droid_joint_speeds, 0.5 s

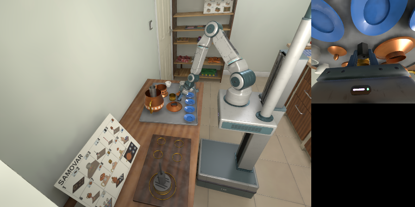R joints 49 45 29 136 9 -22 -46, 475 -125 36, 48 3 -88, -6 100 0, 31. Torso joints 564. Camera 304 965 827, 27 -75 -61, -96 -28 -8

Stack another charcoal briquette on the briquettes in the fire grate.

[-0.14, -0.47, 0.14, 0.16, 0.15, 0.26, 0.12, 1.00, 0.000]
